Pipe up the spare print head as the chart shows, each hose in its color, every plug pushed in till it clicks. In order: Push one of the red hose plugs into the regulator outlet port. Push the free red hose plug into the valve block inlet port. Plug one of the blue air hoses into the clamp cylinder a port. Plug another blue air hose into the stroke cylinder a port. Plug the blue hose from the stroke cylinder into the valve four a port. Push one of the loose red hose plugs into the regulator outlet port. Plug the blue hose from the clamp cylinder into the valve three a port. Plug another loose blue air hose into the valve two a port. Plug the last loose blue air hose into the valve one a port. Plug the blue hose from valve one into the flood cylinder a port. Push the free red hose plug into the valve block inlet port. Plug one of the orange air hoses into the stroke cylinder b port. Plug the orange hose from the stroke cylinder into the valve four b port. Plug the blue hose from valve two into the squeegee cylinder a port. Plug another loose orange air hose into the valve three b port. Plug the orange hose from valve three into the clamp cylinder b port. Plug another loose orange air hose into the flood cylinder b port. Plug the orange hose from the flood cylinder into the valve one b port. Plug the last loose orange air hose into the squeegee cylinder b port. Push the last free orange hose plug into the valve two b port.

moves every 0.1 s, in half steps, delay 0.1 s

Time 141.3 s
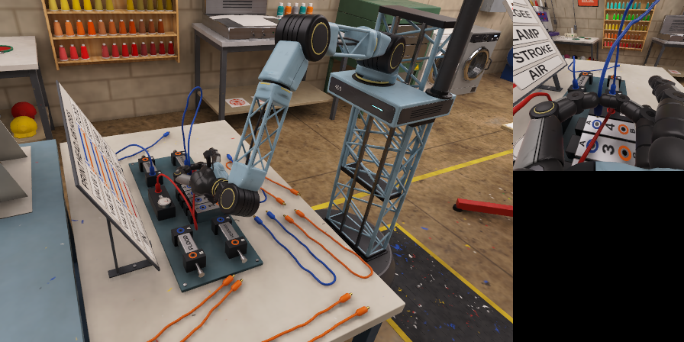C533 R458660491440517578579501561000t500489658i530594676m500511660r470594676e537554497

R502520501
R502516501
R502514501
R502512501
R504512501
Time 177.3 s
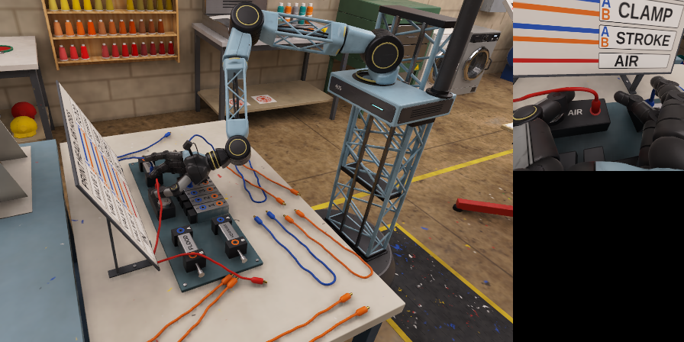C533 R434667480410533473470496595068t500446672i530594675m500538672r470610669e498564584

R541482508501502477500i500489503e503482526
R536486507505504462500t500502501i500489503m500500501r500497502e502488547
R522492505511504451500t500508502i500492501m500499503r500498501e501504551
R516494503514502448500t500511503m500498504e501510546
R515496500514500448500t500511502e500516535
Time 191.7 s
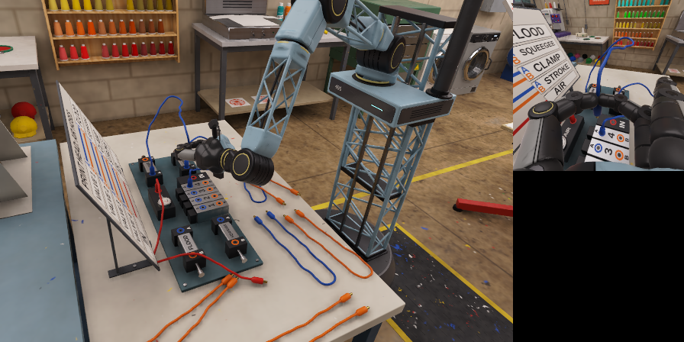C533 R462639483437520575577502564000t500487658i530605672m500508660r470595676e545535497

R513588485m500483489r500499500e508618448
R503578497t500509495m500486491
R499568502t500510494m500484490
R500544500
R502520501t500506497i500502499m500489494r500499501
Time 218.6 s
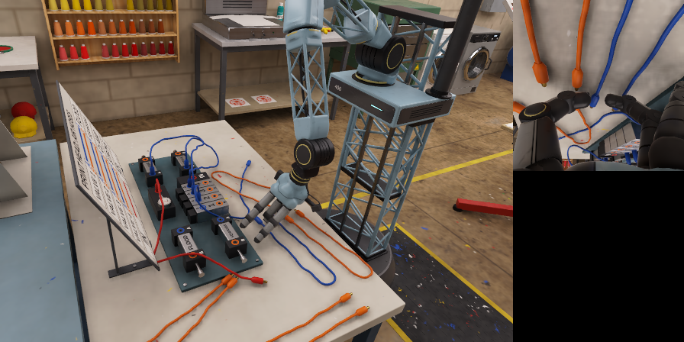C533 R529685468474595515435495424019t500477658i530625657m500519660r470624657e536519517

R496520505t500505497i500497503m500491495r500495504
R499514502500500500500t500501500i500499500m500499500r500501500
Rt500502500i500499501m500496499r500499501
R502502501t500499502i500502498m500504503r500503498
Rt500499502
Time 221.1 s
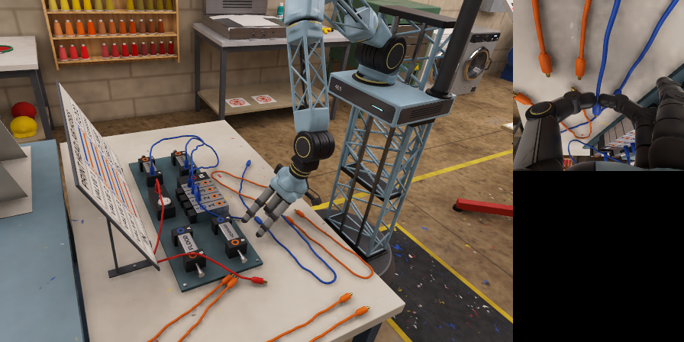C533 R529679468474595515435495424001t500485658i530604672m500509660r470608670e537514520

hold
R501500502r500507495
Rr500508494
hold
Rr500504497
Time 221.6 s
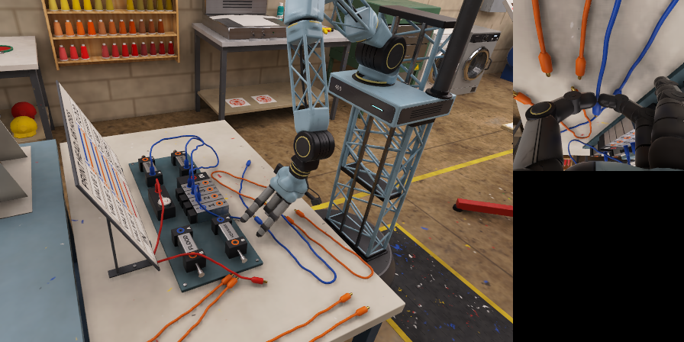C533 R529679468474595515435495424001t500485658i530602674m500509660r470618663e537514520

Rr500504497
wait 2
R494468500497512503500
R485436500494526506500
R478412497487548515500
R475412501481566521500e540446512
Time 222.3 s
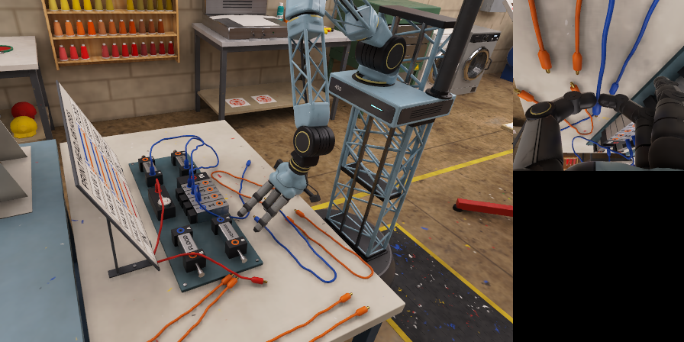C533 R527670468473595515427490432001t500485658i530602674m500509660r470620661e540507523

R473418498479576527500e551448499
R473428498478576531500
R470440497477574535500
R466448496474570538500
R463456497473566542500
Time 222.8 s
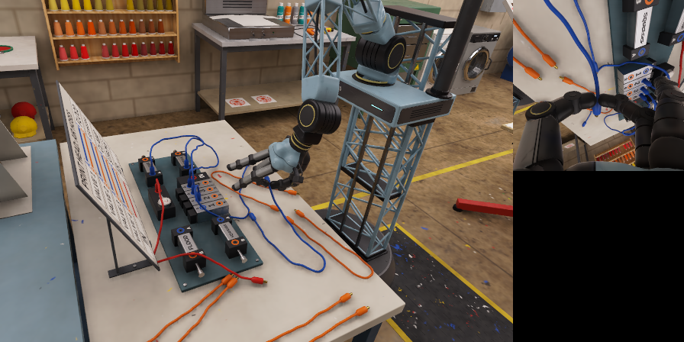C533 R519652467460590519408461493001t500485658i530602674m500509660r470620661e555494522

R461462497470562543500
R459470496470560545500
R459474496468556544500
R459480496467550546500
R459482496465546548500
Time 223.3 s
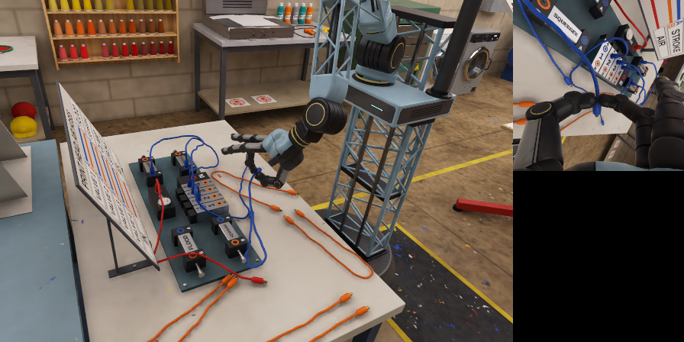C533 R508643467441577524440438550001t500485658i530602674m500509660r470620661e565493514

R457486495464544550500
R456488495461540551500
R453490496460538550500
R451490497456534554500
R447488496456530556500
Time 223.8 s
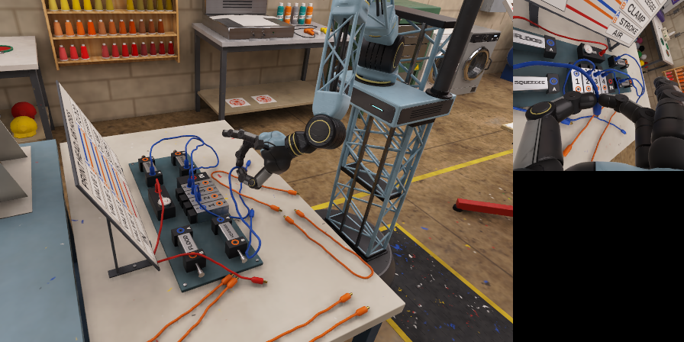C533 R495639466422556528491446583001t500485658i530602674m500509660r470620661e570500502

R444492493453526559500
R437496493450524560500
R429516493451518556500
R427540492457512552500
R447568496472506536500
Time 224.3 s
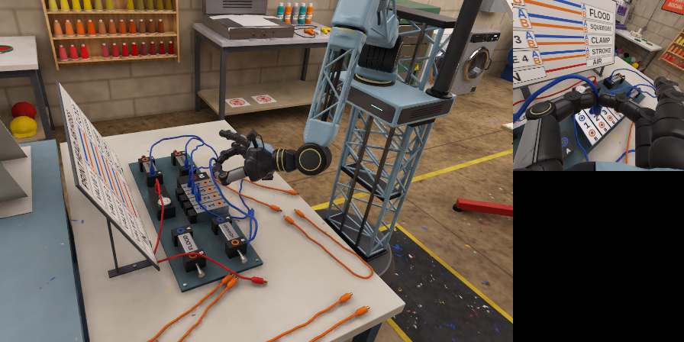C533 R478638464408526530528488595001t500485658i530602674m500509660r470620661e569519489

R475584499488502517500
R498584501
R501576502499498502500
R501552502
hold
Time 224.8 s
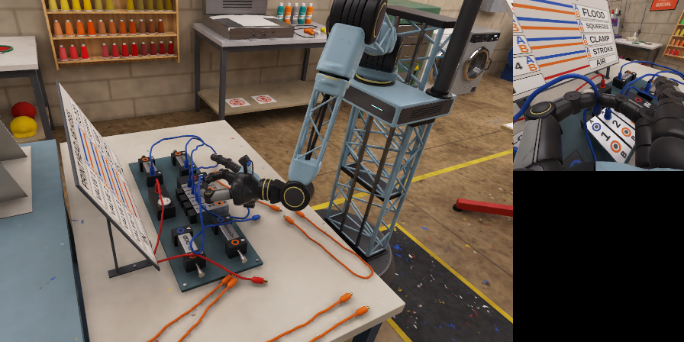C533 R473657463406517530530500595001t500485658i530602674m500509660r470620661e566538481

R503502503
hold
hold
hold
hold
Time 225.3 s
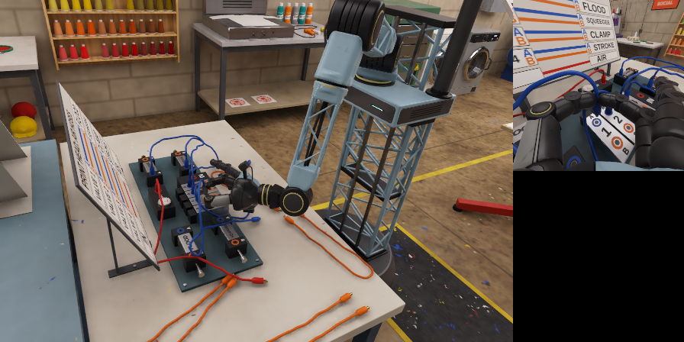C533 R473658464406517529530500595001t500485658i530602674m500509660r470620661e565538481

hold
hold
hold
hold
hold
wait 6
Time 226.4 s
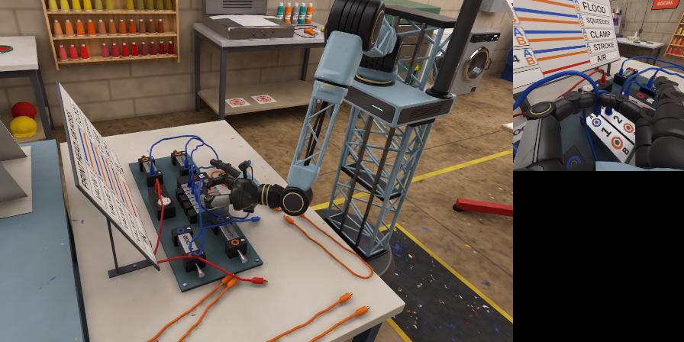C533 R473658464406517529530500595001t500485658i530602674m500509660r470620661e565538482

R498510501
R495522503
R497528503
R499526504
R501520502
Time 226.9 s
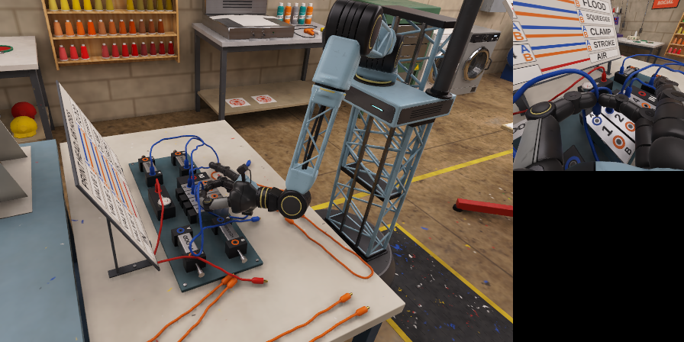C533 R472662464406517529530500595001t500485658i530602674m500509660r470620661e564542481

R501516502
R502512501
R502512501
R501512502
R503512503r500504496
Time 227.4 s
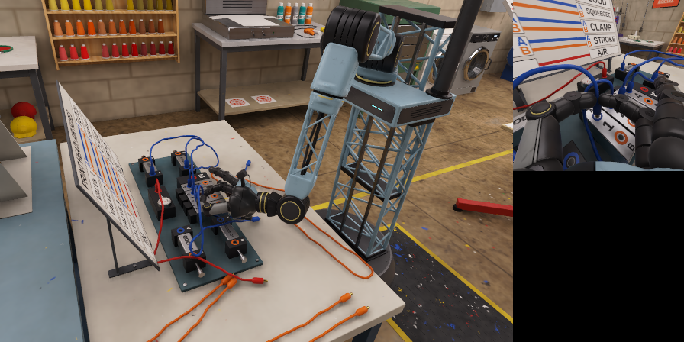C533 R472665464406517529530500595001t500485658i530602674m500510660r470620661e564545480

R503512503
R504512501
hold
Rr500504496
R501508502
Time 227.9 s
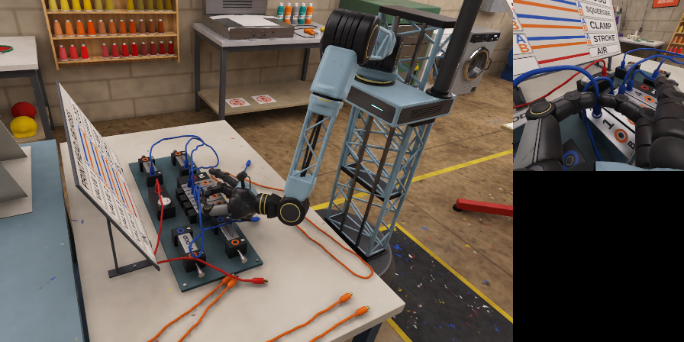C533 R472667464406517529530500595001t500485658i530602674m500510660r470619662e564546480

Rr500504496
hold
hold
R504510501t500503499i500522484m500496498r500506495
R504514501t500507496i500517488m500489494r500503497
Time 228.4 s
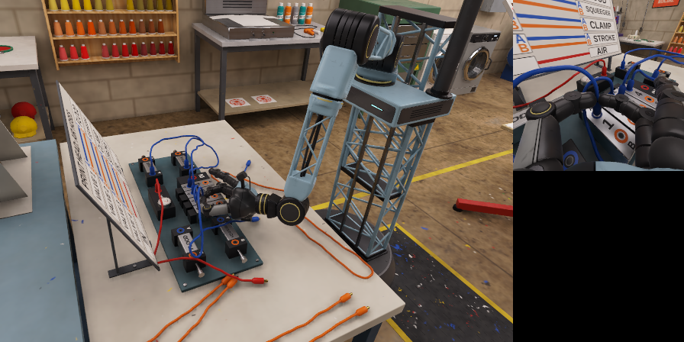C533 R472667464406517529530500595002t500485658i530605672m500510660r470618662e564546480

R504518501t500513493i500508494m500481488r500499500
R502520501t500518488i500493505m500473480r500494505e498530493
R501522502t500520487i500492505m500470478r500492506
R502520501t500521486i500492505m500468475r500492506
R502520501i500492505
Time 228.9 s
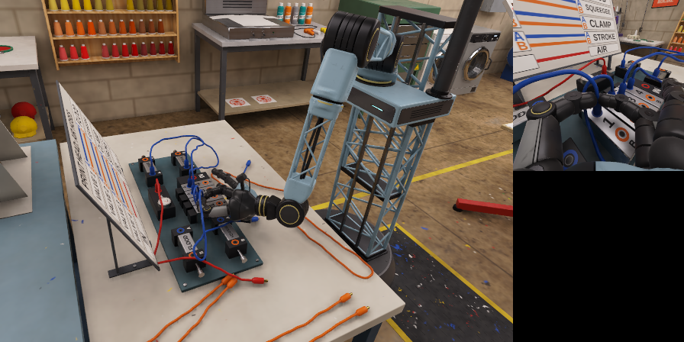C533 R472668464406517530530500595000t500486658i530609669m500509660r470618663e564548479

R502520501i500492505
R502520501t500521486i500492505
Ri500492504
R501520502
hold
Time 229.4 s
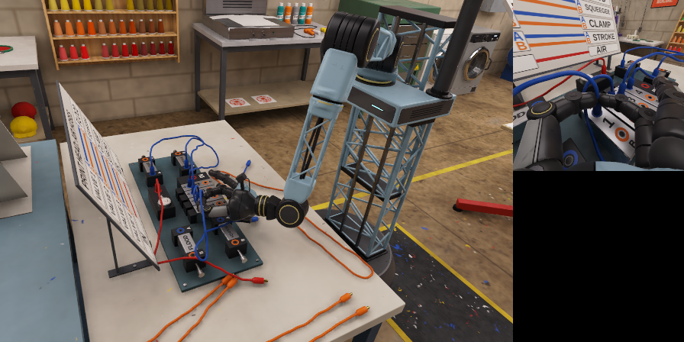C533 R472668464406517530531500595000t500486658i530597675m500509660r470618663e564548479

Ri500497501
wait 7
R502512501t500520486i500501500m500469476r500495504
R502504501500500500500t500511492i500510495m500481486r500497502
R501502502t500497498i500520489m500502497r500503497
R504500501t500489501m500514500r500507494
R525490495t500487502i500519487m500516501r500506495
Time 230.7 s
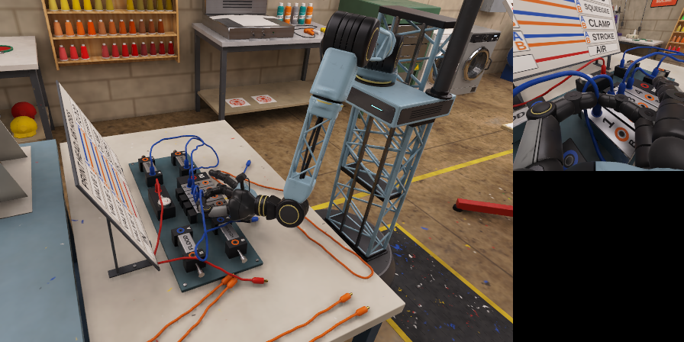C533 R472668464406517531531500595003t500484657i530608670m500510659r470619662e564547479

R546474487t500488503i500514489m500515502r500505496
R560460483t500493500m500506501
R557454486500502494500t500499499m500501500
R543462490496504474500
R530472492492506451500
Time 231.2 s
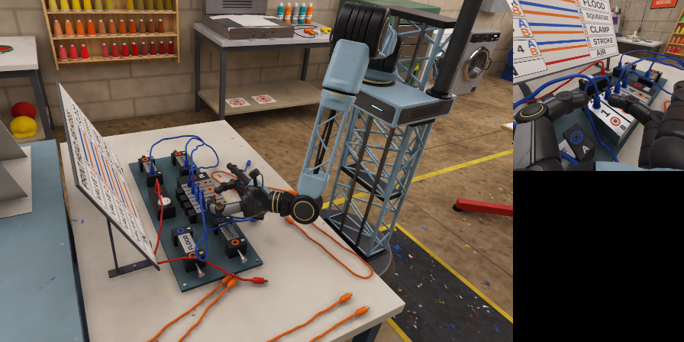C533 R483660461407520530531499595029t500473658i530624657m500525660r470625657e569535481

R522474496493504435500m500499500
R525472495493502427500
R531468495496498425500
R531468493497494426500
R533472493499488429500
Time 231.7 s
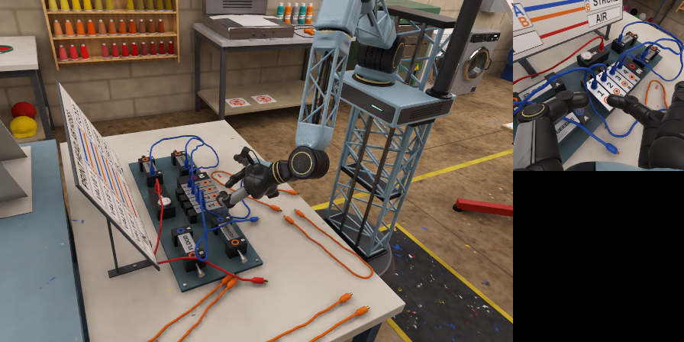C533 R491654459432567529529487595027t500474658i530625657m500524660r470625657e556509505

R535476494496484430500
R539484495496482432500
R537502501495478434500
R536526507493474435500
R529548515490472438500
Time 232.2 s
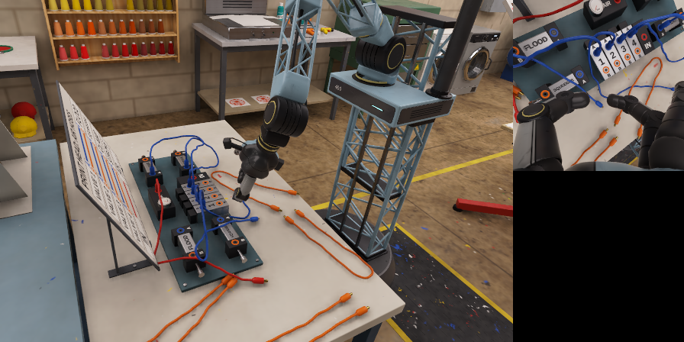C533 R501651457475595520503480598027t500474658i530625657m500524660r470625657e538506528

R523566520487470440500
R518576518485472445500
R510576514489480461500
R506566508492490479500
R506538502
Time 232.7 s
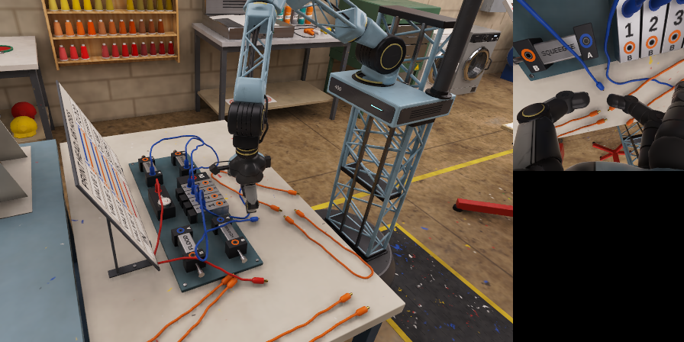C533 R507667460512599510476493597027t500474658i530625657m500524660r470625657e517526542

hold
R501502502
R501502502500500500500
R502502501500498500500
R508504500501488511500
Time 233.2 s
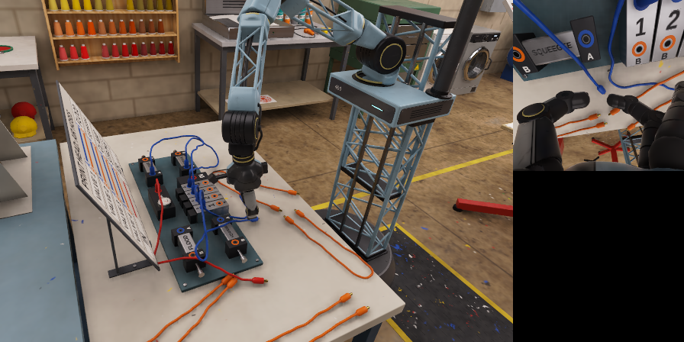C533 R507670460514599509475495597027t500474658i530625657m500524660r470625657e516527543

R520510502500476527500
R529514501501466538500
R527512500503460545500e574452414
R522512503507458546500
R527510502509462545500
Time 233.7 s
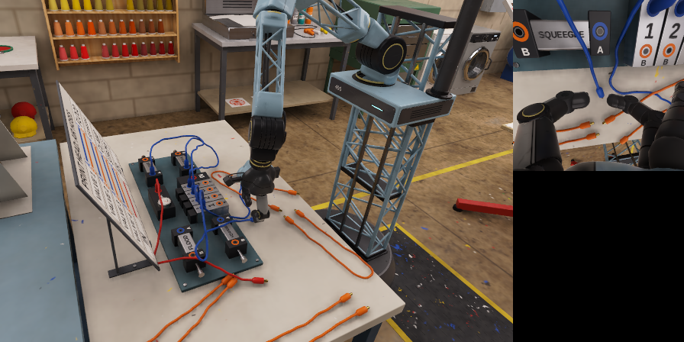C533 R510673460486598510455484588027t500474658i530625657m500524660r470625657e531516527

R527512502509468538500
R518508501507480525500
hold
hold
hold
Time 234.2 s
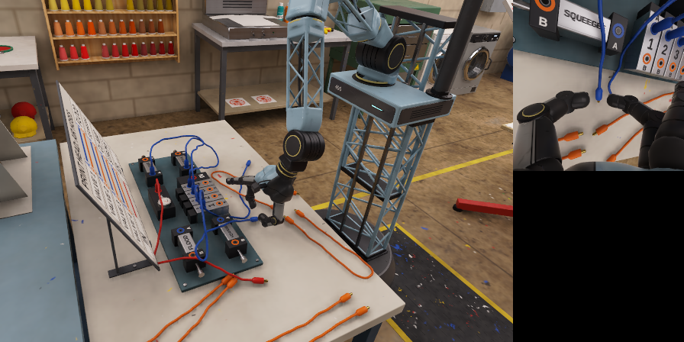C533 R514675461463592511444469577027t500474658i530625657m500524660r470625657e541512516

hold
hold
R491524503t500501500m500498500
R479546506t500505500m500495500
R477554508
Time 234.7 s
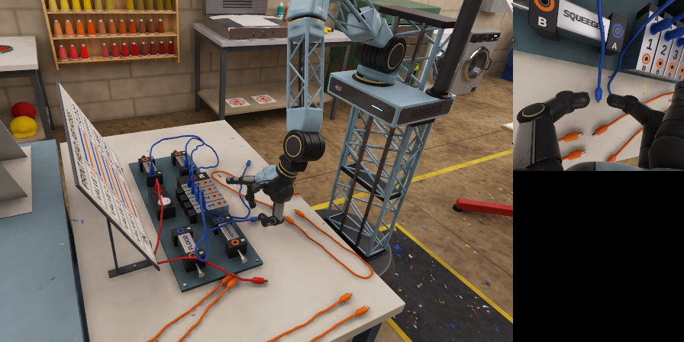C533 R513677461463592511444468577025t500474658i530625657m500523660r470625657e540516515

R483540507500498500500
R494520506t500503498i500498502m500494497r500498501
Rt500499500i500500501m500499500r500499500
Rt500499500m500498500
R502500501t500504499i500498502m500493498r500497503
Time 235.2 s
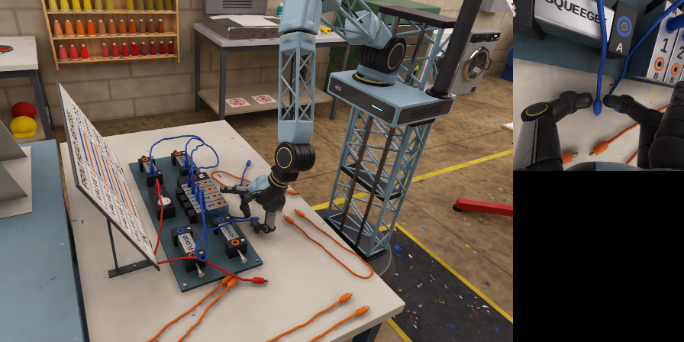C533 R509684462463592511444468576015t500478657i530625657m500517659r470623658e538520514

Rt500501501i500501499m500502501r500501499
Rt500503501m500499501
Rt500504501i500502498m500498502r500502498
Rt500505500
Rt500505500m500495500
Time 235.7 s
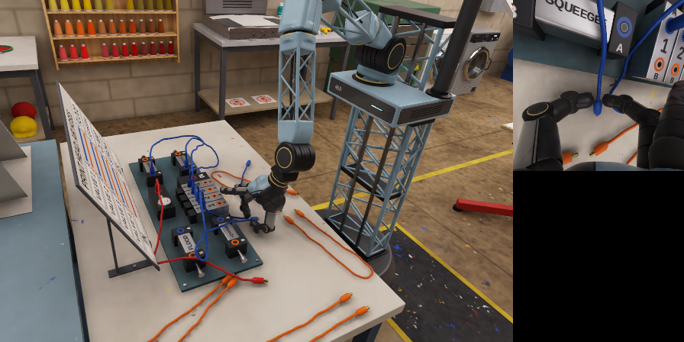C533 R509684462463592511444468576009t500482658i530623659m500514660r470624657e538520514

Rt500505500m500495500
Rm500495500
Rt500501499i500502498m500496498r500499501
Rt500505496i500498501m500490494r500496504
Rt500508495i500494505m500487492r500493506
